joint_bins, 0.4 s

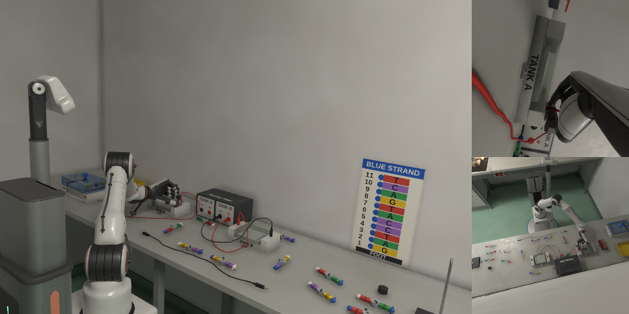R joints -45 39 89 -121 68 41, 746 339 71, 62 -70 -36, 78 60 18, 0, tips 19 51 154, 26 81 157, 9 64 89, -14 61 80, -31 59 72. Torso joints 318. Base. Camera -589 -926 720, 80 56 -21, 59 -81 7

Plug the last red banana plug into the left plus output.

123 120 122 154 121 117 21 131 121 129 127 136 128 128 126 137 128 126 135 128 126 133 128 128 128 128
